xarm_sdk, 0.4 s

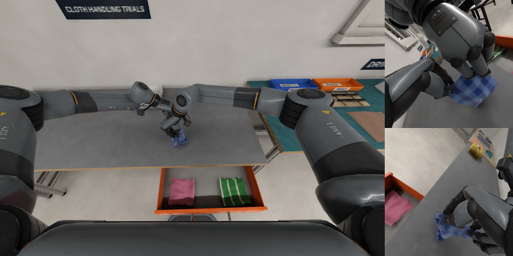R 483 86 974, 0 -19 -98, 0 98 -19, 0, tips 16 36 124, 24 51 125, 6 53 125, -13 49 121. L 579 88 972, 2 -19 -98, 0 98 -19, 0, tips 16 -38 124, 24 -55 126, 6 -54 125, -13 -48 121. Base. Head 0 52. Camera 125 0 1484, 62 0 -79, 0 -100 0
right.set_servo_cartesian([483.1, 86.4, 973.8, -169.2, -0.2, 180.0])
right.set_gripper_position(0)
right.move_thumb(15.7, 35.7, 124.3)
right.move_index(23.8, 51.4, 125.0)
right.move_middle(5.6, 52.6, 124.8)
right.move_ring(-12.7, 48.8, 121.4)
left.set_servo_cartesian([578.5, 87.9, 971.7, -168.9, 0.8, -179.7])
left.set_gripper_position(0)
left.move_thumb(16.4, -38.0, 124.2)
left.move_index(24.1, -54.6, 125.6)
left.move_middle(5.6, -53.5, 124.9)
left.move_ring(-12.6, -47.7, 121.3)
base.move(0.0, 0.0, 0.0)
head.move(-0.1, 52.0)

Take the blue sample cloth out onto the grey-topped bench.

right.set_servo_cartesian([482.2, 126.9, 954.3, -169.2, -0.2, 180.0])
right.move_thumb(18.7, 54.8, 118.0)
right.move_index(22.8, 41.9, 121.4)
right.move_middle(5.6, 48.0, 122.7)
right.move_ring(-12.1, 47.2, 120.7)
left.set_servo_cartesian([579.4, 128.7, 952.4, -168.4, 0.8, -180.1])
left.move_thumb(18.6, -57.1, 117.3)
left.move_index(23.2, -42.1, 120.4)
left.move_middle(5.6, -47.4, 121.9)
left.move_ring(-13.1, -47.6, 121.3)
head.move(0.0, 52.0)
